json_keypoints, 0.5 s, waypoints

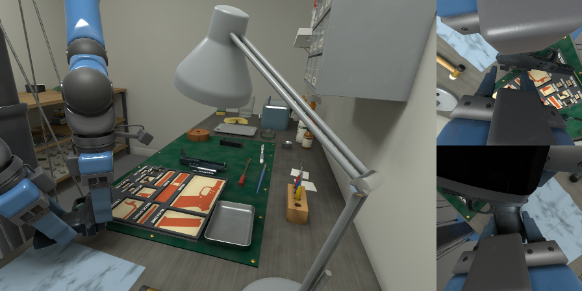R 399 -258 66, 26 38 -89, 82 -57 0, 55. L 456 -209 91, 1 0 -100, -61 79 -1, 52. Base. Camera 765 -539 374, -23 91 -34, 96 26 5
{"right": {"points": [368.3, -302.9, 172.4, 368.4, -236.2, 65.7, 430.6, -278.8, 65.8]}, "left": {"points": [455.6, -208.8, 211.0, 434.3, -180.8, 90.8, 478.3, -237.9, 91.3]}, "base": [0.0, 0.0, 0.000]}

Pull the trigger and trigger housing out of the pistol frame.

{"right": {"points": [368.3, -303.5, 172.6, 372.5, -239.4, 66.1, 426.6, -276.5, 66.0]}, "left": {"points": [457.2, -208.9, 191.8, 436.0, -180.9, 71.6, 480.0, -238.0, 72.1]}, "base": [0.0, -0.2, 0.000]}
